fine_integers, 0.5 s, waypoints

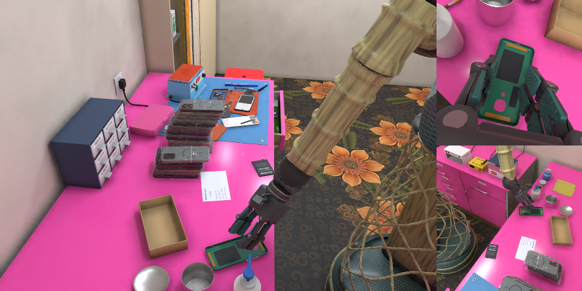R 730 -246 70, 56 -15 -81, -25 -97 1, 42. Camera 1152 179 795, -50 -64 -59, -79 61 1
72966,-24597,6952,28922,-3722,9228,4164

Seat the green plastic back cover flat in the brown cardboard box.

74488,-25575,4291,28822,-4039,9187,4164
